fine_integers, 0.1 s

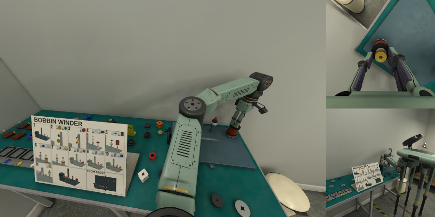R 765 -348 122, -1 0 -100, -65 76 1, 39. Base. Camera 243 12 554, 80 11 -58, 14 -99 0
76498,-34812,12236,10936,-29411,-84,3943,0,0,0

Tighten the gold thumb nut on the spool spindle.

76533,-34807,12264,17865,-25885,-37,3946,-1,15,0
